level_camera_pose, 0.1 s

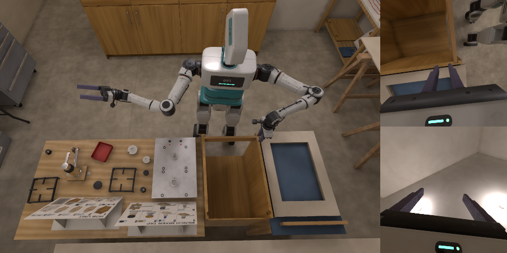R -644 986 759, -81 -52 -26, 49 -35 -80, 128. L 436 1282 596, 0 100 0, -1 0 100, 31. Base. Camera 2258, -1 88 47, 100 2 0
R339747440419448474549465420128 L609820399500600500499500600031 B500500500

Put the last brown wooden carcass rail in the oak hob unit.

R339746439430444456550505414128
